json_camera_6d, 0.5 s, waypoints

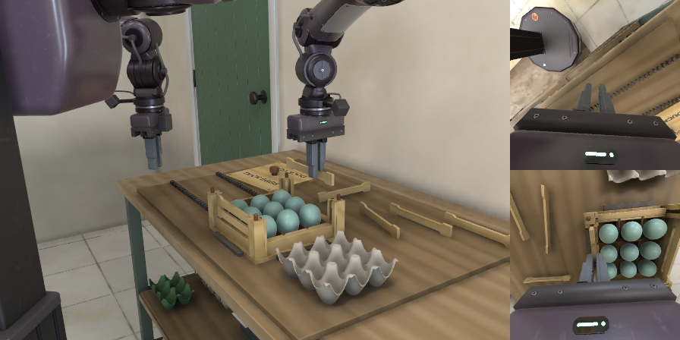R 126 3 975, 4 96 28, -87 17 -46, 5. L -232 -16 1093, 3 96 28, 22 -28 93, 13. Base. Camera 416, -3 -96 -28
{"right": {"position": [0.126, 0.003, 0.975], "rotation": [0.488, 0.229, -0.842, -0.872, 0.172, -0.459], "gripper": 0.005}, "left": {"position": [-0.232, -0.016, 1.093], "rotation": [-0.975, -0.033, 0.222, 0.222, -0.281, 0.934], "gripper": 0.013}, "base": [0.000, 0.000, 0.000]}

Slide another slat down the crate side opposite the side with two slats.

{"right": {"position": [0.128, 0.019, 0.981], "rotation": [0.488, 0.203, -0.849, -0.871, 0.166, -0.461], "gripper": 0.000}, "left": {"position": [-0.231, -0.016, 1.094], "rotation": [-0.974, -0.032, 0.222, 0.222, -0.281, 0.934], "gripper": 0.013}, "base": [0.000, 0.000, 0.000]}
